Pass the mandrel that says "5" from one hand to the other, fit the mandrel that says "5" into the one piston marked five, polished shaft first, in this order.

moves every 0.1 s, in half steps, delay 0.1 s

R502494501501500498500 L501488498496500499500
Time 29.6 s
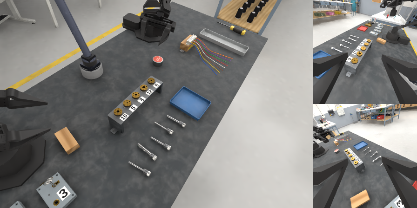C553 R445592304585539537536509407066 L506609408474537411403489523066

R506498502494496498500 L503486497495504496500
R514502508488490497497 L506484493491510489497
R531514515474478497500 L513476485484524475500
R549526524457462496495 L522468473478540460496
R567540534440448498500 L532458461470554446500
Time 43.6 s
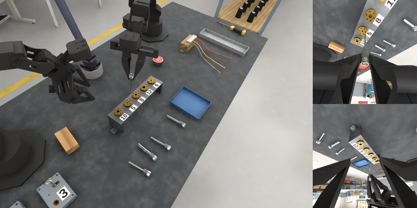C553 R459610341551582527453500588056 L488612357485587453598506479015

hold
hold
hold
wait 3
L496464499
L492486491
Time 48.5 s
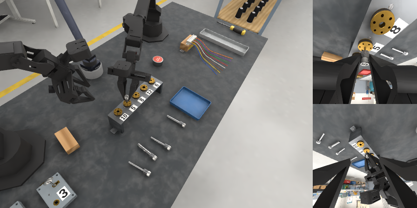C553 R459610341551582527453500588056 L485637354486584448597502478015

L499514498
hold
L498506499
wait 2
L498494499500500500523
L498480501
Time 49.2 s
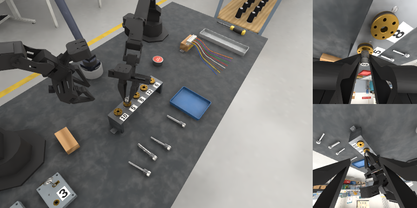C553 R459610341551582527453500588056 L485639354486584447598502478015

L499472502
L495462505
L491446508
L492426512496502501503
L496402520
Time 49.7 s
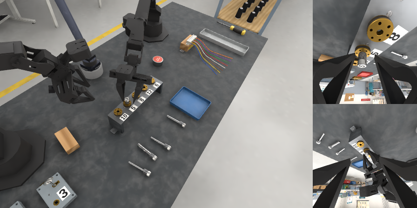C553 R459610341551582527453500588056 L486640354487585449598502479038

L503374526489502501506
L515354535
L524352546489500501506
L531356552
L533366553491500502503
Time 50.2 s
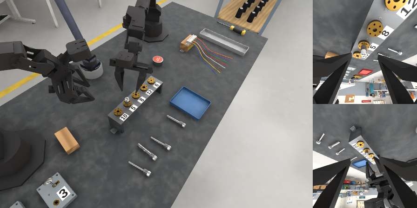C553 R459610341551582527453500588056 L487628360487586451597503478052

L529384546
L523404538
hold
hold
hold
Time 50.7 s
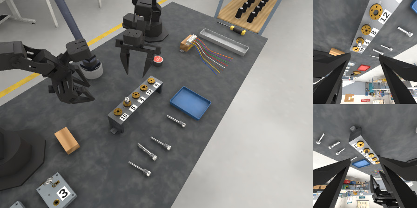C553 R459610341551582527453500588056 L492616367486586451597503478055

hold
L502452507
hold
hold
hold
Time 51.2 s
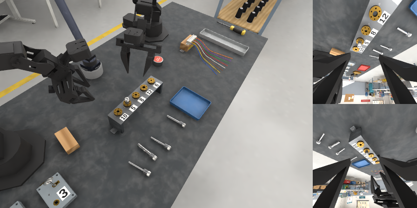C553 R459610341551582527453500588056 L492615367486586451597503478055

hold
hold
hold
hold
hold
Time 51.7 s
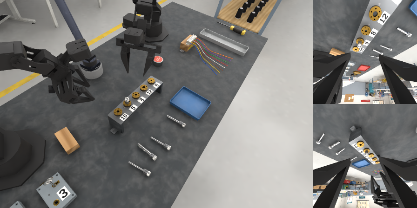C553 R459610341551582527453500588056 L492615367486586451597503478055

done
